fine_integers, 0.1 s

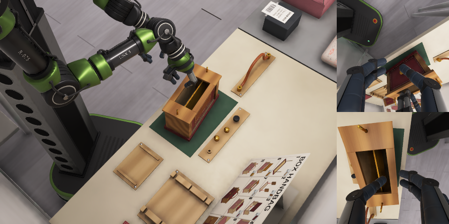R 413 66 962, -1 2 -100, -95 32 1, 27, tips 0 -23 146, 12 22 146, -12 22 146. L 295 162 954, 21 -20 -96, 91 40 12, 28, tips 0 23 145, 12 -22 146, -12 -22 146. Base. Camera 587 -662 2039, -15 48 -86, 97 23 -4
41250,6590,96206,-18297,25476,308,2734,0,-2271,14565,1152,2156,14621,-1152,2189,14640,29460,16181,95439,15765,23740,-676,2787,0,2305,14487,1151,-2185,14629,-1151,-2198,14649,0,0,0

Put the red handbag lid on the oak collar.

41680,4309,97344,-15616,26458,1395,6378,0,-4334,14567,1151,4264,14623,-1152,4240,14642,29465,16193,95434,15766,23740,-668,2793,0,2229,14479,1152,-2161,14623,-1151,-2233,14644,-1,-3,0
